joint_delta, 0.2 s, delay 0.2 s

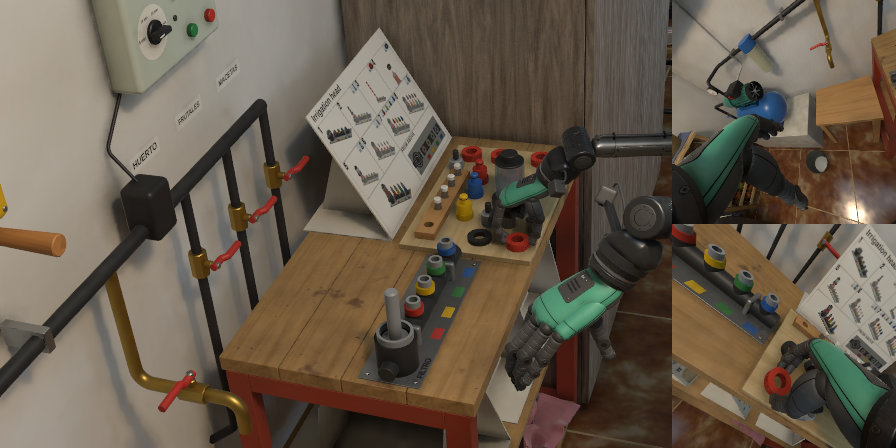R joints -19 32 13 119 18 -62 28, 398 -388 791, 3 0 -100, 94 -33 2, 37, tips 15 20 124, 24 73 126, 6 72 125, -10 40 66, -22 39 59. L joints 54 86 -36 132 67 -81 55, 427 305 1075, 0 0 -100, -99 -17 0, 96, tips 15 12 123, 21 -106 124, 4 -106 125, -13 -107 122, -28 -104 102. Torso joints 284. Base. Camera 594 1346 1970, 7 -84 -54, -99 -1 -11

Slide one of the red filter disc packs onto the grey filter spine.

R502502502509502489502483t501515497i499491498m500492498r500500495l501501496 L500500500500500500500500
